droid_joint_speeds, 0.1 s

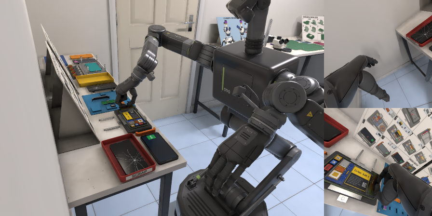R joints 125 71 -120 130 -125 67 -104, 465 -290 832, 0 0 -100, 99 -15 0, 0, tips 17 35 107, 19 55 108, 6 45 62, -10 43 56, -22 42 51. L joints 69 68 -32 127 68 -96 47, 453 301 939, 0 0 -100, -100 0 0, 96, tips 15 12 123, 21 -106 124, 4 -106 125, -13 -107 122, -28 -104 102. Torso joints 171. Base. Camera 815 553 1341, -47 -73 -49, -85 52 6

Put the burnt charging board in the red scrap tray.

[-0.12, -0.61, 0.16, -0.19, 0.08, 0.10, 0.40, 1.00, 0.000, 0.000, 0.000, 0.000, 0.000, 0.000, 0.000, 0.000, 0.000, 0.000, 0.000, 0.000, 0.000, 0.000, 0.000, 0.00, 0.00, 0.00, -0.01, 0.00, 0.00, 0.00, 0.00, 0.000, 0.000, 0.000, 0.000, 0.000, 0.000, 0.000, 0.000, 0.000, 0.000, 0.000, 0.000, 0.000, 0.000, 0.000, 0.000, 0.000, 0.000, 0.00]
